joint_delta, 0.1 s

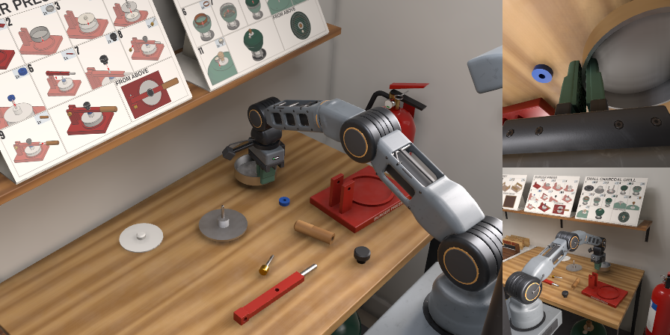R joints 8 60 53 0 68 -79, 666 -78 47, -1 1 -100, 95 -32 -1, 6. Torso joints 501. Base. Camera -263 987 1068, 55 -60 -57, -74 -68 0

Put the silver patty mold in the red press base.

R538428598496471479495 B500500500
